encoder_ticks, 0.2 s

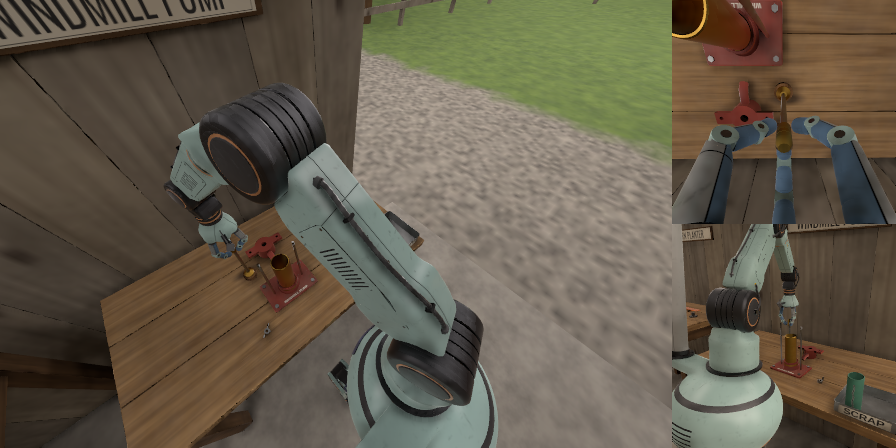R joints -19 36 90 -2 48 -40, 515 178 200, 0 1 -100, 50 87 1, 20, tips 0 -18 146, 16 9 147, -14 8 147. Torso joints 292. Base. Camera 29 162 796, 47 -39 -79, -64 -77 0
1837,2453,3067,2021,2596,1592,20,0,-18,146,16,9,147,-14,8,147,292,0,0,2048

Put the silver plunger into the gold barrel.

1837,2452,3067,2021,2596,1593,10,0,-14,146,12,7,147,-11,6,147,292,0,0,2048
